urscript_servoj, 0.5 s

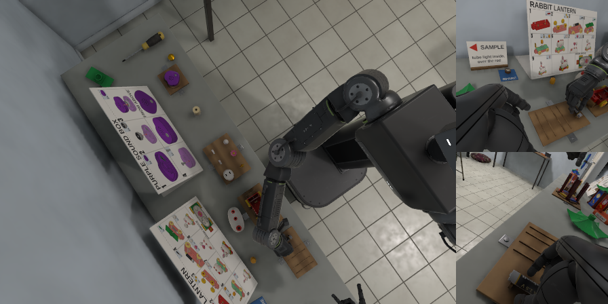R joints 44 0 -64 52 78 -64 -51, 445 107 783, -26 0 -96, 1 100 0, 16, tips 13 19 104, 13 59 105, 5 36 62, -8 34 56, -18 33 50. L joints -23 90 -13 104 147 -34 -21, 383 329 928, -25 -71 -66, -97 14 21, 56, tips 13 7 104, 12 -86 105, 5 -36 62, -8 -34 55, -18 -33 50. Torso joints 782. Base. Camera 506 -223 2058, -5 -7 -100, -82 57 1
servoj([0.7714, -0.0058, -1.1111, 0.9045, 1.3695, -1.1137, -0.8946]) # right
rq_move(206) # right
set_thumb([0.013, 0.019, 0.104]) # right
set_index([0.013, 0.059, 0.105]) # right
set_middle([0.005, 0.036, 0.062]) # right
set_ring([-0.008, 0.034, 0.056]) # right
set_little([-0.018, 0.033, 0.050]) # right
servoj([-0.3938, 1.5726, -0.2262, 1.8179, 2.5636, -0.5880, -0.3642]) # left
rq_move(79) # left
set_thumb([0.013, 0.007, 0.104]) # left
set_index([0.012, -0.086, 0.105]) # left
set_middle([0.005, -0.036, 0.062]) # left
set_ring([-0.008, -0.034, 0.055]) # left
set_little([-0.018, -0.033, 0.050]) # left
set_torso([0.782])
set_base([0.000, 0.000, 0.0000])

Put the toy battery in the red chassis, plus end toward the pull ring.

servoj([0.7716, -0.0054, -1.1118, 0.9055, 1.3693, -1.1132, -0.8936]) # right
rq_move(236) # right
set_thumb([0.013, 0.027, 0.105]) # right
set_index([0.013, 0.053, 0.105]) # right
set_middle([0.005, 0.037, 0.062]) # right
set_little([-0.018, 0.032, 0.050]) # right
rq_move(78) # left
set_thumb([0.013, 0.008, 0.104]) # left
set_index([0.012, -0.085, 0.105]) # left
set_little([-0.017, -0.033, 0.050]) # left
set_base([0.000, 0.000, -0.0002])
